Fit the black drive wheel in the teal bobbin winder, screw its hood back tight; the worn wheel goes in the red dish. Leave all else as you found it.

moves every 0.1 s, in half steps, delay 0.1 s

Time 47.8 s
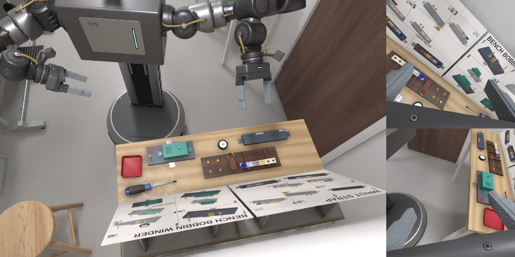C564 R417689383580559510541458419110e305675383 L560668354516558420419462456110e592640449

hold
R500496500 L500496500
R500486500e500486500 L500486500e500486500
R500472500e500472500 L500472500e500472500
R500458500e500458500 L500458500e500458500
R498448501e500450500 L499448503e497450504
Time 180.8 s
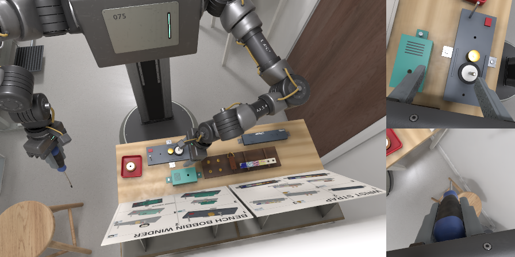C564 R406693312501594465478466408029e357591332 L505733330458591493482499598076e587664365

L527508423
L520506448
L510502475
hold
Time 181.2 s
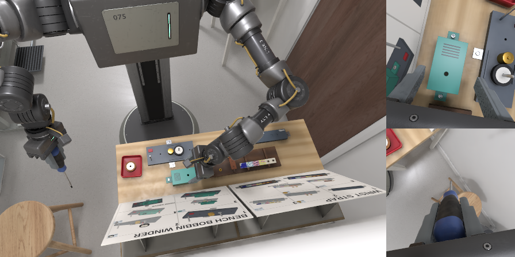C564 R406693312501594466478467408029e357591332 L510735318458591493483499598076e584663362

hold
L500500500498498501500
hold
hold
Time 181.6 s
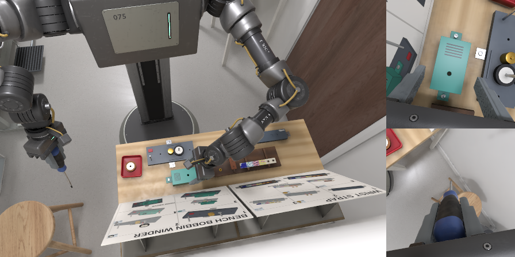C564 R406693312501594466478467408029e357591332 L510735318458590492482500598076e584663362

L493518499
L486536498
L482546500
L486540498
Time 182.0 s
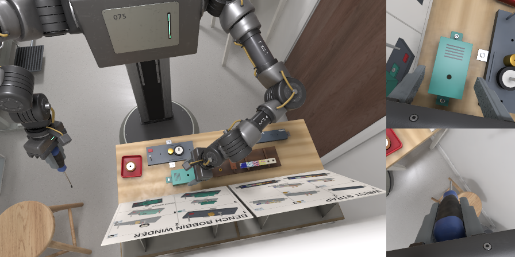C564 R406693312501594466478467408029e357591332 L508740318458590492482500598076e582666362

L486534498499500498500
L488528497
L488526497
L488524499
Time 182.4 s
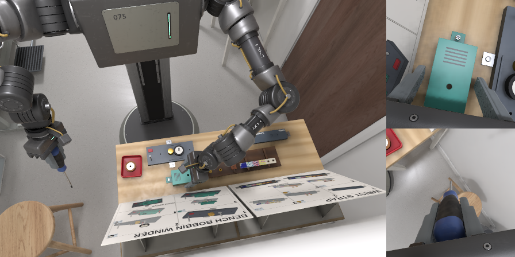C564 R406693312501594465478467408029e357591332 L505746317459591492482500598076e579669362

L493516499
hold
hold
L501498502500500500460
L500498500500500500460
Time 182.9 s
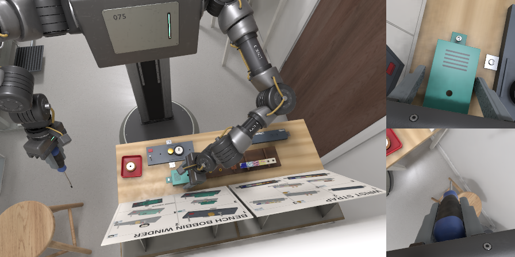C564 R406693312501594466478467408029e357591332 L504748317459591492482500598076e578671361

L500500500500500500460
L500500500500500500460
L501500502500500500490
L500500500500500500490
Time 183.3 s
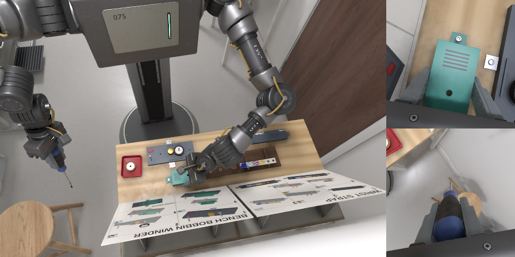C564 R406693312501594466478467408029e357591332 L504748317459591492482500598058e578670361

L500500500500500500490
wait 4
L500476500
L501450502
L498418505
L493408517
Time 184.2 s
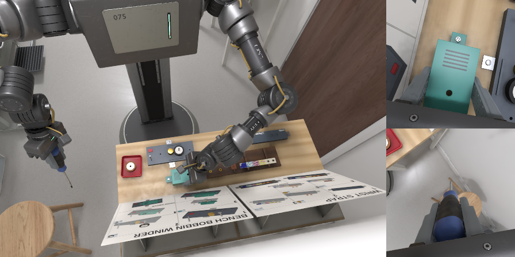C564 R406693312501594466478467408029e356591332 L504742317459591492482500598058e580666361

L481418544
L470444576
L463474600
L462492602
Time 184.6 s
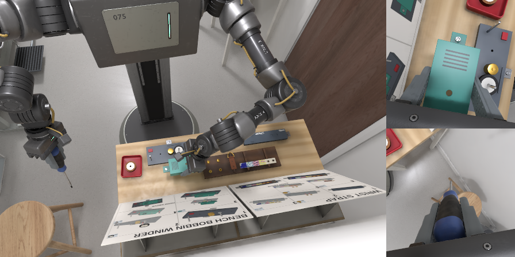C564 R406693312501594466478467408029e356591332 L500728327459591492482501598058e583662361

L466512587
L475528563e495524507
L486542536
L494550516
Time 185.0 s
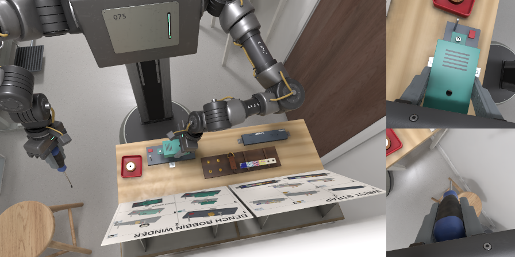C564 R406693312501594465478467408029e356591332 L495731343459591492482500598058e582667363

L500550504
L501542502
L500526500
L500510500
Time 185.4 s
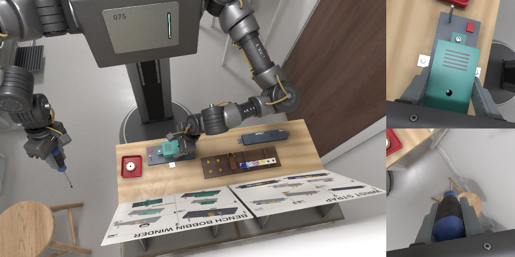C564 R406693312501594466478467408029e357591331 L494740344459591492482500598058e581673365

hold
hold
L502504499
L502510499
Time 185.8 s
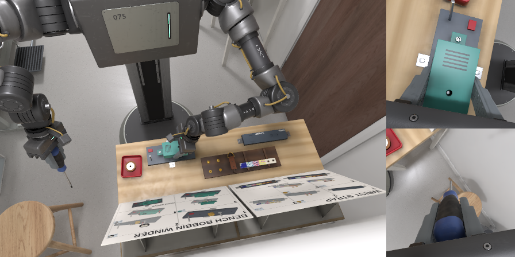C564 R406693312501594466478467408029e357591331 L494741344459591492482500598058e581673366

L502514499
L500516500
L500516500
L500516500
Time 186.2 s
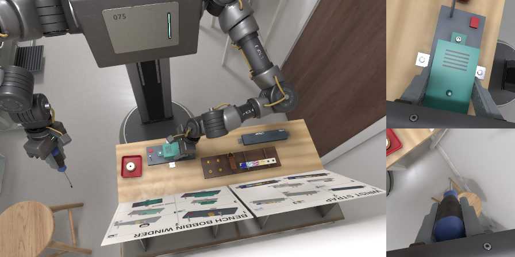C564 R406693312501594466478467408029e357591331 L494744344459591492482500598058e581675367

L500510500
hold
hold
L501502502500500500522
hold
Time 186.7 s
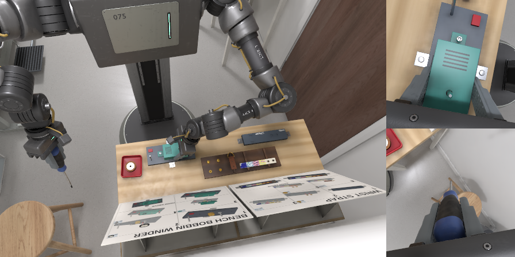C564 R406693312501594465478467408029e357591331 L494745344459591492482500598058e581676367

hold
L500500500
L500496500
L503478501
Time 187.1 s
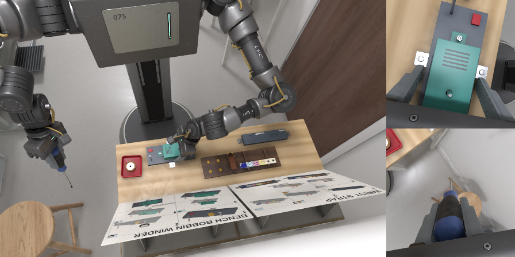C564 R406693312501594466478467408029e357591331 L495745344459591492482500598080e581676367

R503498501 L507456501500500500480
R514498507501492502500 L518438500
R529498515504482505500e550456494 L535436499
R549496523507470505500e590426497 L564454496500498500500
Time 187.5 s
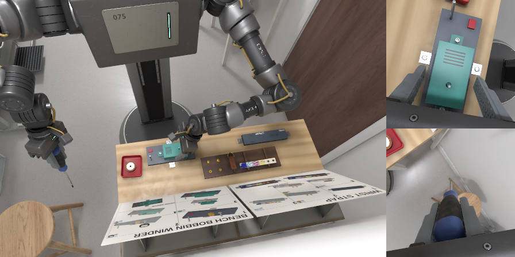C564 R408693314502594467484467407029e360589330 L498735344459591492482500598060e585669366

R566492526508460507500e603424497 L590474495500496500500
R581492535509452509500e607442496 L608490495500496500500
R588492540510446511500e607458493 L609492492500496500500
R591494543511444510500e588486485 L608494490500496500500
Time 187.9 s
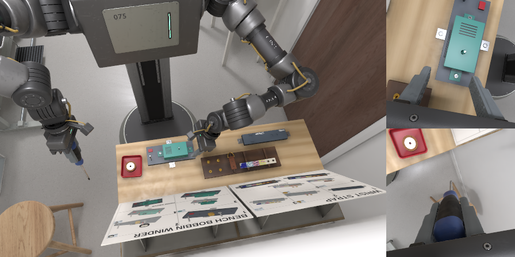C564 R423692319505596473514473405029e382576329 L517732342459591491479501598060e599663376

R595494541513442509500e562516473 L608494490500494500500
R596496538513444509500e552536464 L607496493
R598496538511444508500e569526474 L607496491500496500500
R600496539511444508500 L603494493500496500500
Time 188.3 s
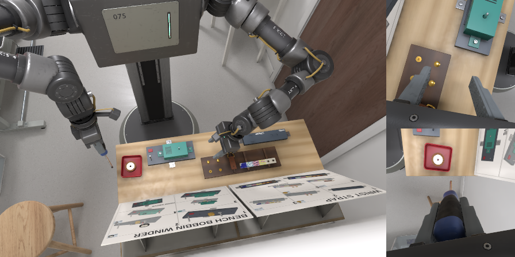C564 R441691327507598484551482416029e395580324 L538730340459591490476501597060e610658389

R605496539510442511500 L595494495500496500500
R608496540511442510500 L573496496500496500500
R606498540511444510500e604502510 L549498496
R602498538511446508500e601502516 L525500497
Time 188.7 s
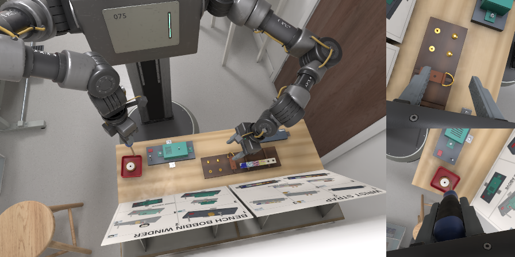C564 R462690335504600493580493441029e415580324 L553730339459591488474500596060e615654396

R597502536511450508500e600506519
R578518529508460507500
R557540522506472504500
R529558510503484501500
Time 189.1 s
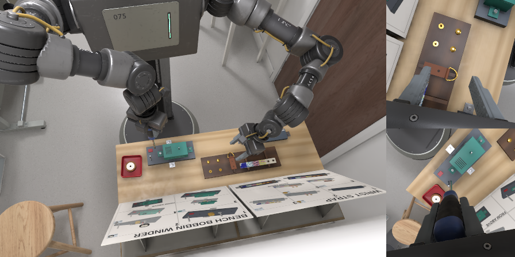C564 R478693340500600499594500465029e432584326 L554730339459591488474501596060e615654397

R511566504
R498558501
R498546501
R500524500
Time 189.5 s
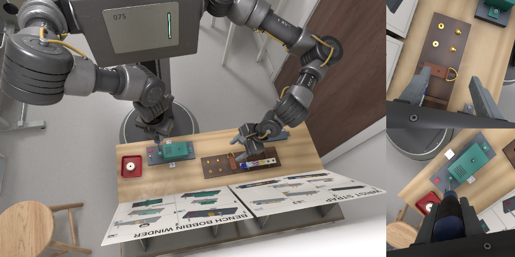C564 R480705341500600500595500468029e437593323 L554730339460591489474500596060e615654397

R500510500
hold
hold
hold
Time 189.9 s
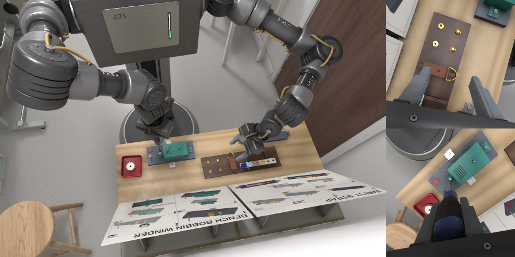C564 R480706341500600500595500468029e438595322 L554730339460591488474500596060e615654397

R500498500
R501500502
R499510503
R497520504500498500500
R498526501
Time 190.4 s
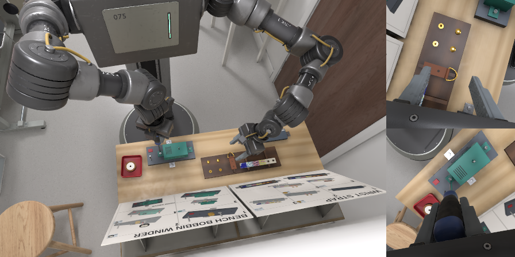C564 R480708341500600500595500468029e438596322 L554730339460591488474501596060e615654397

R500522500500504500500
R500514500500530500500e505510497
R498506501500560500500e502508499
R498504501500594500500
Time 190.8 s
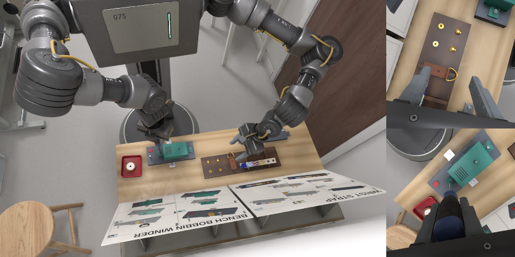C564 R480711341500600500591500458029e439598321 L554730339460591488474500596060e615654397

R498504501500618500500
R500504500500628500500
R500504500500632500500e496518491
R501504502500632500500
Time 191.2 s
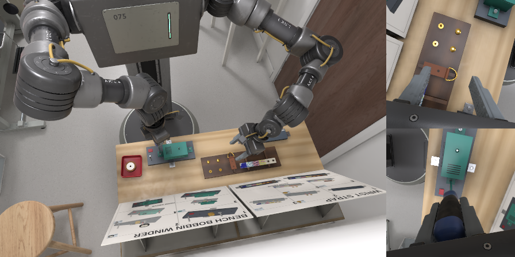C564 R480711341500600500536500407029e438602319 L554730339460591488474500596060e615654397

R500504500500632500500
R500504500500632500500e494518492
R500504500500632500500
R500504500500634500500
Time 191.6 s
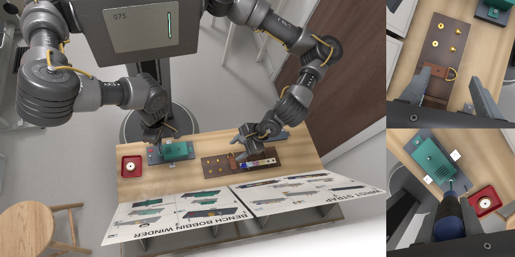C564 R480711341500600500451500413029e437604318 L554730339460591488474500596060e615654397

R500504500500632500500e494518492
R500504500500632500500
R500504500500632500500
R499504498500632500500e494518492
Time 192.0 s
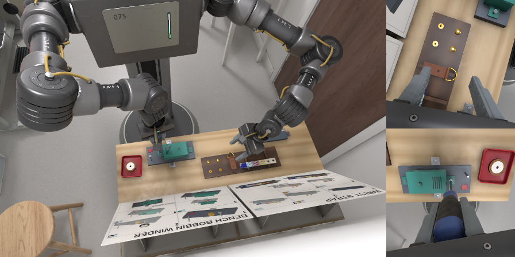C564 R480711341500600500402500483029e435608317 L554730339460591488474501596060e615654397

R499504498502634499500
R499504498500632500500
R499504498500632500500e498518496
R499504498500632500500
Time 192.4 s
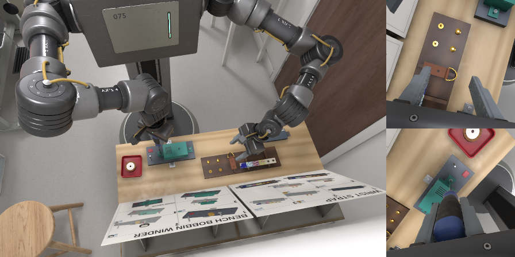C564 R480711341500600500424500565029e434611315 L554730339460591488474500596060e615654397

R499504498500628500500
R497504499500612500500
R497504499500590500500e496512495
R497504499500554500500
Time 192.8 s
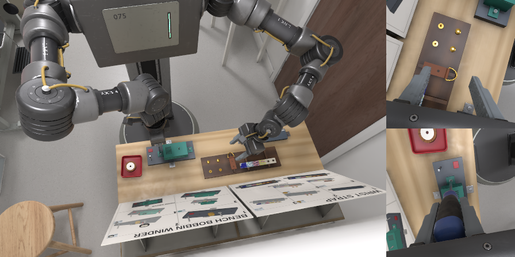C564 R480711341500600500494500600029e433614314 L554730339459591488474501596060e615654397

R500504500500524500500
hold
hold
hold
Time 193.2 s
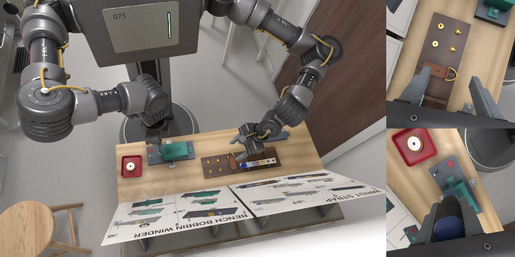C564 R480711341500600500511500599029e433614314 L554730339460591488474501596060e615654397

R497496499
R498488501500494500500
R500486500500470500500
R501492502500442500500
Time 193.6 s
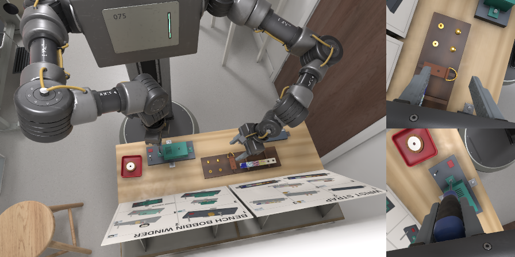C564 R480710341500600500508500600029e433612315 L554730339460591489474500596060e615654397

R501498502500410500500e504486505
R500500500500388500500
R500498500500376500500
R501498502500372500500e505482506
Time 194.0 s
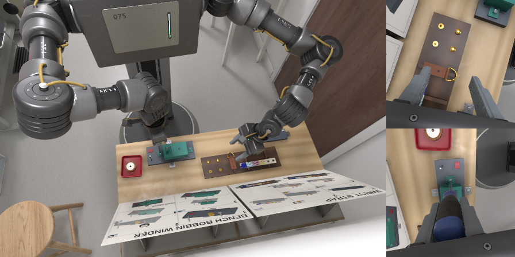C564 R480709341500600500448500586029e433610315 L554730339460591489474500596060e615654397

R499500503500372500500
R498500501500374500500
R500498500500374500500e505482506
R498498501500372500500
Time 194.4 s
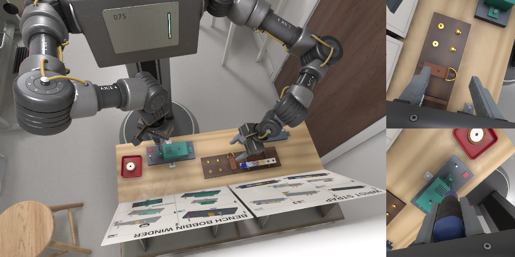C564 R480709341500600500401500517029e434607317 L554730339460591488474500596060e615654397

R498500501500374500500
R499500503500374500500e505484506
R498500501500374500500
R498498501500372500500
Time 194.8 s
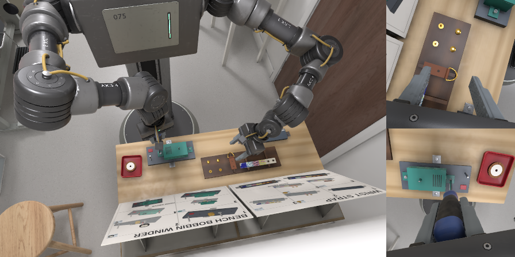C564 R480709342500600500422500437029e436604318 L554730339460591489474500596060e615654397

R498498501500372500500e506484508
R497498499500374500500
R499500498500372500500
R499500498500372500500e503484507
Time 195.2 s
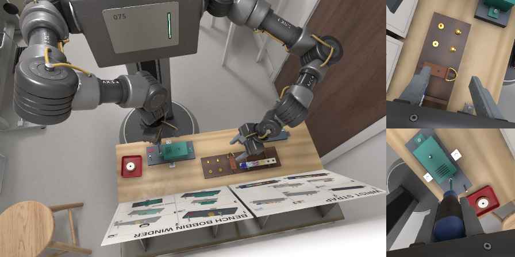C564 R479709342500600500497500400029e437601319 L554730339460591489474500596060e615654397

R499500498502372499500
R499498498500374500500
R500498500500374500500e509484509
R500500500500374500500
